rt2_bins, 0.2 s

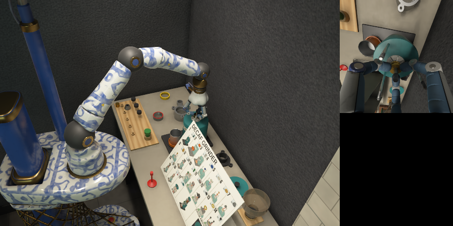R 548 258 980, 0 -1 -100, 100 -6 0, 21, tips 0 -20 132, 16 8 132, -15 8 132. Base. Camera 330 -799 1957, 6 74 -67, 100 -6 2

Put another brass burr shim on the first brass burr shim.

0 127 128 126 128 128 128 244 128 128 128 128 128 128 128 128 128 128 128 128
